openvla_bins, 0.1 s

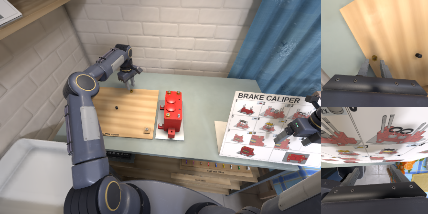R 494 130 534, -1 64 77, 100 6 -5, 92. L -183 -127 865, 0 64 77, -57 63 -53, 32. Base. Head 12 50. Camera 1461, 0 -64 -77

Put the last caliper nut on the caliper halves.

128 128 128 128 128 128 213 128 132 132 129 127 127 74 128 128 128 128 128
